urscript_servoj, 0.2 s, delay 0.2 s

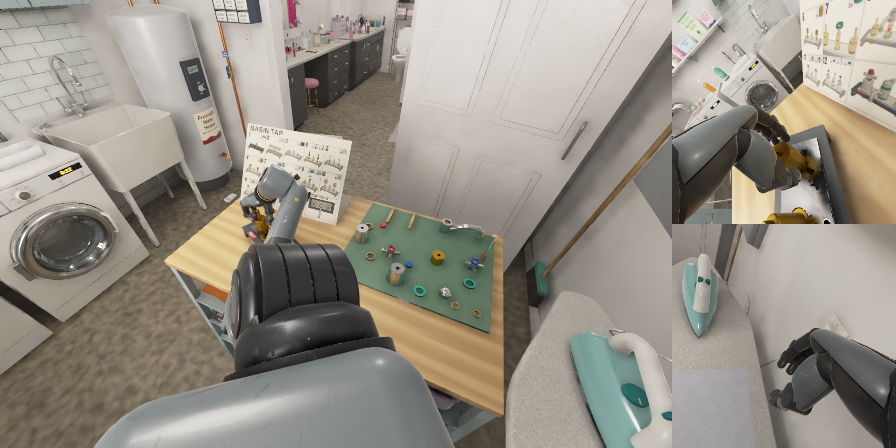R joints 12 46 -12 130 37 -86 30, 527 -238 1108, 0 0 -100, 98 18 0, 34, tips 17 21 123, 26 72 125, 6 72 125, -15 72 121. L joints -20 24 66 85 -7 -86 68, -18 780 968, -3 0 -100, 73 -69 -2, 43, tips 17 -17 124, 26 -76 125, 6 -76 125, -13 -40 66. Torso joints 790. Base. Head 77 43. Camera 70 81 1550, 17 72 -68, 97 -23 0
servoj([0.2092, 0.8049, -0.2138, 2.2721, 0.6375, -1.5067, 0.5193]) # right
rq_move(164) # right
set_thumb([0.017, 0.021, 0.123]) # right
set_index([0.026, 0.072, 0.125]) # right
set_middle([0.006, 0.072, 0.125]) # right
set_ring([-0.015, 0.072, 0.121]) # right
servoj([-0.3539, 0.4270, 1.1504, 1.4864, -0.1303, -1.5033, 1.1838]) # left
rq_move(140) # left
set_thumb([0.017, -0.017, 0.124]) # left
set_index([0.026, -0.076, 0.125]) # left
set_middle([0.006, -0.076, 0.125]) # left
set_ring([-0.013, -0.040, 0.066]) # left
set_torso([0.790])
set_base([0.000, 0.000, 0.0000])
set_head([1.3392, 0.7425])

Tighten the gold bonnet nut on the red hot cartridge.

rq_move(163) # right
set_thumb([0.017, 0.021, 0.124]) # right
set_index([0.026, 0.073, 0.125]) # right
set_middle([0.006, 0.072, 0.124]) # right
servoj([-0.2786, 0.4907, 1.1588, 1.3733, -0.2191, -1.6192, 1.3475]) # left
rq_move(141) # left
set_middle([0.006, -0.077, 0.125]) # left
set_base([0.000, 0.000, 0.0004])
